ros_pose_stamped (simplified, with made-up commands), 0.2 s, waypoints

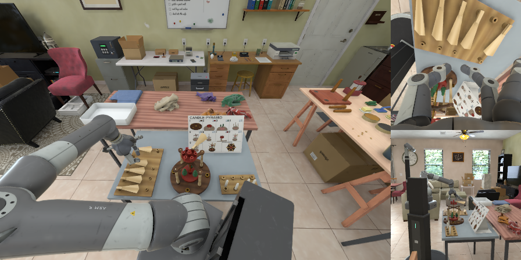R 504 -159 191, -12 -21 -97, 68 -73 7, 20, tips 0 -23 176, 30 125 157, 0 21 178, -30 125 157. Base. Head -61 44. Camera -20 85 863, 35 -62 -70, -87 -49 0
pose: {position: {x: 0.5041, y: -0.1587, z: 0.1911}, orientation: {x: 0.924, y: 0.362, z: -0.097, w: 0.077}}
gripper: {position: 0.0204}
thumb: {thumb_x: 0.0000, thumb_y: -0.0226, thumb_z: 0.1759}
index: {index_x: 0.0303, index_y: 0.1247, index_z: 0.1569}
middle: {middle_x: 0.0000, middle_y: 0.0211, middle_z: 0.1781}
ring: {ring_x: -0.0303, ring_y: 0.1249, ring_z: 0.1566}
base: {forward: 0.0000, left: 0.0000, turn_left: 0.000}
head: {pan: -1.058, tilt: 0.774}

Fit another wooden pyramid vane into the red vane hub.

pose: {position: {x: 0.5438, y: -0.1363, z: 0.1634}, orientation: {x: 0.942, y: 0.316, z: -0.091, w: 0.071}}
gripper: {position: 0.0208}
thumb: {thumb_x: 0.0000, thumb_y: -0.0227, thumb_z: 0.1758}
index: {index_x: 0.0303, index_y: 0.1249, index_z: 0.1573}
middle: {middle_x: 0.0000, middle_y: 0.0212, middle_z: 0.1780}
ring: {ring_x: -0.0303, ring_y: 0.1251, ring_z: 0.1568}
